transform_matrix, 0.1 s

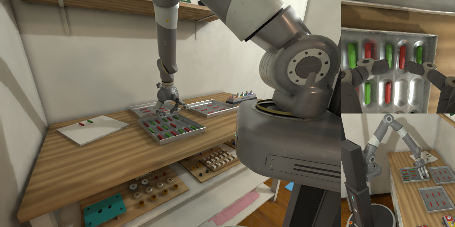R 519 -313 44, 16 -28 -95, -61 -78 13, 29, tips 0 -28 158, 30 124 158, 0 25 160, -30 124 158. Base. Camera 177 454 332, 37 -87 -32, -92 -38 -3
matrix: 0.780 -0.607 0.155 0.519 -0.555 -0.784 -0.277 -0.313 0.290 0.130 -0.948 0.044; gripper: 0.029; thumb: 0.000 -0.028 0.158; index: 0.030 0.124 0.158; middle: 0.000 0.025 0.160; ring: -0.030 0.124 0.158
base: 0.000 0.000 0.000

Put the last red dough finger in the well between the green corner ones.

matrix: 0.800 -0.573 0.179 0.560 -0.520 -0.810 -0.272 -0.291 0.301 0.125 -0.945 0.049; gripper: 0.030; thumb: 0.000 -0.027 0.158; index: 0.030 0.125 0.158; ring: -0.030 0.125 0.157
